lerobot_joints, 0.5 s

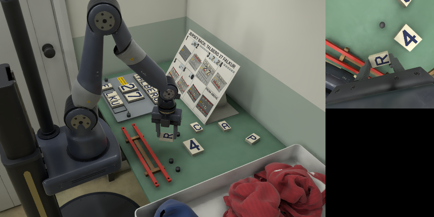R joints 17 24 117 0 39 -70, 355 -91 77, 0 0 -100, 80 -61 0, 55. Torso joints 480. Base. Camera -82 -910 925, 36 70 -61, 89 -46 0
{"j1.pos": 17.4, "j2.pos": 23.7, "j3.pos": 117.2, "j4.pos": 0.3, "j5.pos": 38.9, "j6.pos": -70.3, "grip.pos": 50, "t1.pos": 480.0, "forward.pos": 0.0, "left.pos": 0.0, "turn_left.pos": 0.0}

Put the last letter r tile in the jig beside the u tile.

{"j1.pos": -0.6, "j2.pos": 18.1, "j3.pos": 123.6, "j4.pos": 1.0, "j5.pos": 38.1, "j6.pos": -9.3, "grip.pos": 41, "t1.pos": 480.0, "forward.pos": 0.1, "left.pos": 0.0, "turn_left.pos": 0.0}
